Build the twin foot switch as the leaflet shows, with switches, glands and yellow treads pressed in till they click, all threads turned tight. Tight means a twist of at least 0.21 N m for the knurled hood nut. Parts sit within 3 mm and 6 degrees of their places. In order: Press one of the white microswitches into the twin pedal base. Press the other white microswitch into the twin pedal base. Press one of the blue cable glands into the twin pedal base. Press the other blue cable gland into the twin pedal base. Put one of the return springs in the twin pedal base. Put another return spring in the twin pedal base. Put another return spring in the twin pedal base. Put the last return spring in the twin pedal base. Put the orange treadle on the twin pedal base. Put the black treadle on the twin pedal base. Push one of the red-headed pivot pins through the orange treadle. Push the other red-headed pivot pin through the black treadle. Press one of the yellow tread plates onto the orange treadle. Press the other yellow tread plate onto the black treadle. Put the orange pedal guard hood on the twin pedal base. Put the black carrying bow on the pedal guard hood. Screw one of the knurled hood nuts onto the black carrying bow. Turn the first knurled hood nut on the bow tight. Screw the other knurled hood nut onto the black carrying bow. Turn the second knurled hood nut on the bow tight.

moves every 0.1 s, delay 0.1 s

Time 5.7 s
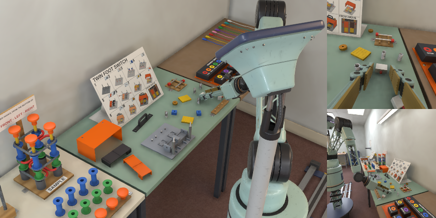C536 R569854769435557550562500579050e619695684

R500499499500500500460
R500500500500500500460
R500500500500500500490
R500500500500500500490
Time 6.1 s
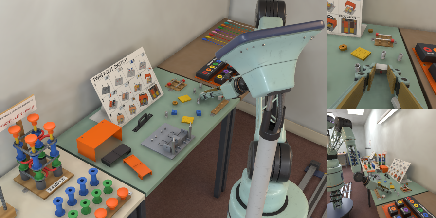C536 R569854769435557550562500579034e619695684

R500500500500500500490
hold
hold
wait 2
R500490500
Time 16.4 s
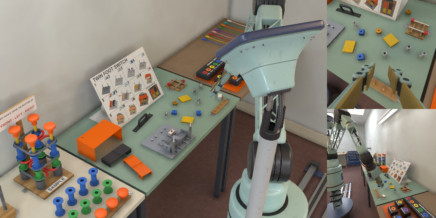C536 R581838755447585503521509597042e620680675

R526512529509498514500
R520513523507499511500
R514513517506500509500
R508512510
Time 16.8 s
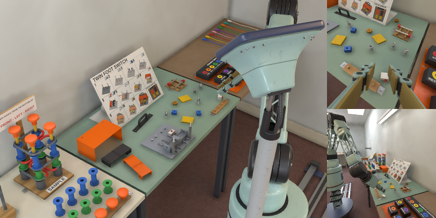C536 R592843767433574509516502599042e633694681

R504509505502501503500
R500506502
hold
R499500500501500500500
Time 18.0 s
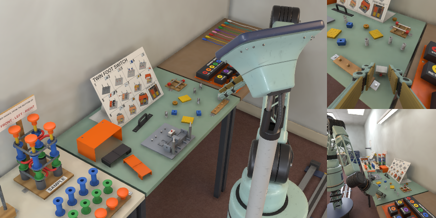C536 R594852769430570511515500599042e636703685

R500503500
hold
R500502500500500499460
R500501499500500499460
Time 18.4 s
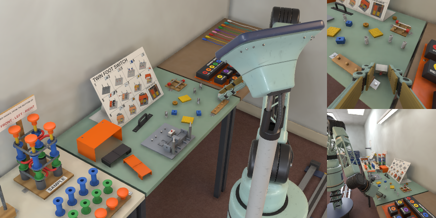C536 R594853769430570511516500599042e636703685

R500501499501500500460
R500500500501500500464
hold
hold
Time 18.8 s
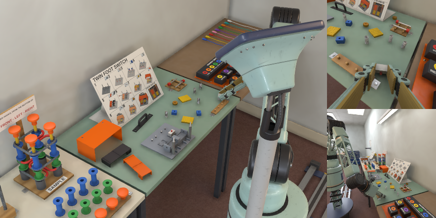C536 R594853769430570512516499599034e636703685

hold
hold
R499496499499500497500
R497492499499500494500
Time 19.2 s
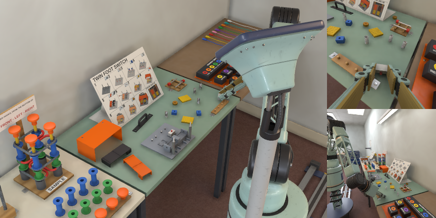C536 R594853769430571512516499599034e636703685

R494491498498500489500
R493493498497500485500
R491493498497500482500
R491493498497500481500
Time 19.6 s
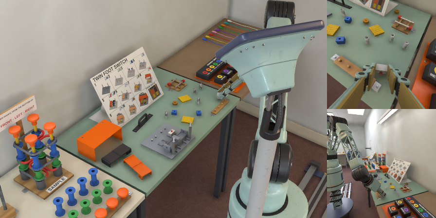C536 R591850768445583509516500599034e625692682

R490495497496500480500
R489497497496500480500
R489496498497500480500
R489497498497500480500
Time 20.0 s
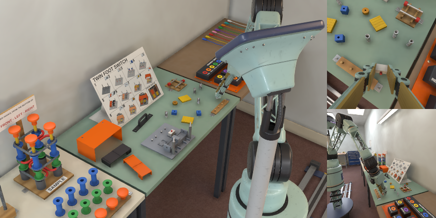C536 R587848767465594506516500599034e613686679

R489498497496500480500
R490499498496500480500
R490499498497500480500
R490500498497500480500
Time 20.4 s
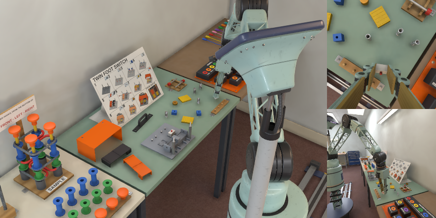C536 R583847765494600500517501599034e593683678

R489501498497500480500
R489502498497500479500
R489502497497500479500
R490503497497499480500
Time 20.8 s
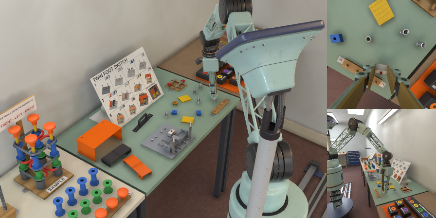C536 R579847765518598497517500599034e581687679

R490503498497499480500
R490504498497500480500
R490505498498500480500
R491506497498500480500
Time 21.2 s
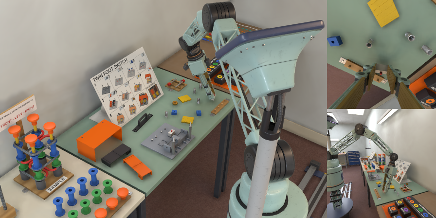C536 R575848764543590492517501599034e565696681

R491506497498500482500
R492507498498500484500
R494507498498500487500
R495507499498500489500
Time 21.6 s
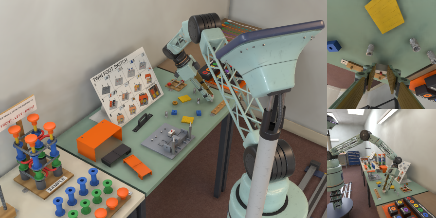C536 R571851763562578490517500599034e552711684

R497507499499499492500
R498507499499499495500
R499504499500500498500
hold
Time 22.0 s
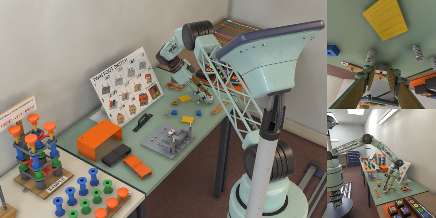C536 R570853762570571489516500599034e546720685

hold
R500500500500500500513
hold
hold
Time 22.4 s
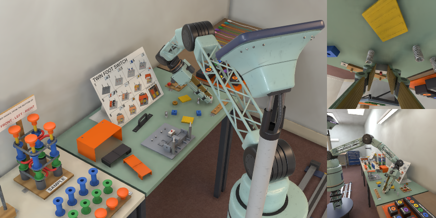C536 R570854762570571489517499599035e545721685

hold
hold
hold
R501493500500500503500
R502487500501500506500
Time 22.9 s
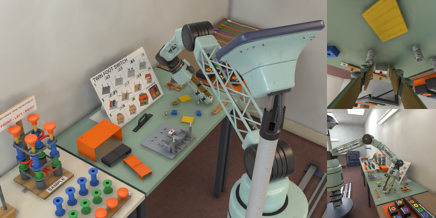C536 R570853762569571489517500599048e546720685

R503483500502500510500
R502487500502500514500
R503489499503500517500
R504490499503500520503
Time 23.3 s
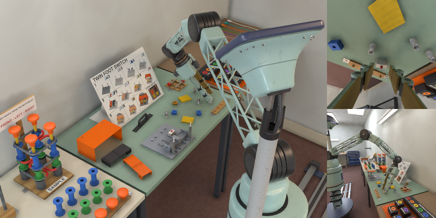C536 R571848762558581491516499599048e551709683

R504492499503501521500
R504493500503501521500
R504495499502500520500
R505496499502500520500
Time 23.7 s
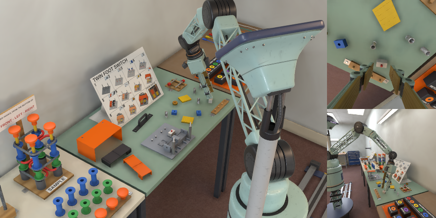C536 R573844762531595496516499599051e568688677

R505498500502501519500
R504499500502501518500
R502500500502500515500
R503501499502500511500
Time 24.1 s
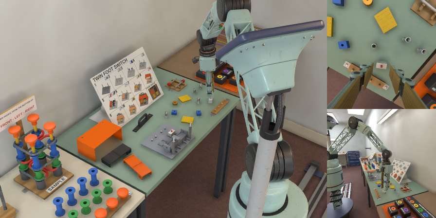C536 R574844761511599498517500599051e578682676

R502502500501500508500
R501503500500500506500
hold
hold
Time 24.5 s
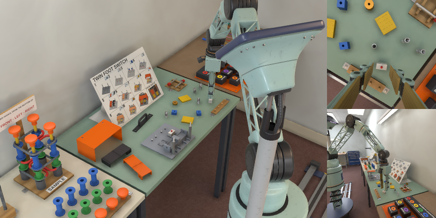C536 R575845761500600500517500599051e585680675

hold
hold
R501508500
R501515500
R500518500
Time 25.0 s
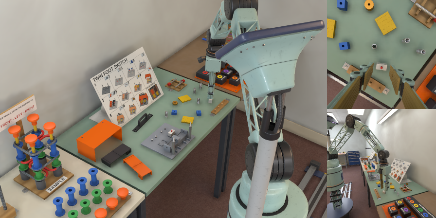C536 R575845761500600500517500599051e586681676

R500515499
R500511500
R500507500
R500503500
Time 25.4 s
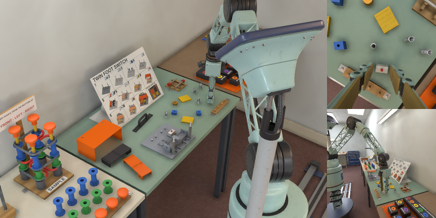C536 R575852761500600500517500599051e585685678

hold
hold
R500499500500500500460
R500499500500500500460
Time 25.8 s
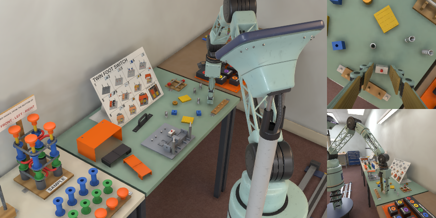C536 R575853761500600500517500599051e585685678

R500500500500500500460
hold
R500500500500500500461
hold
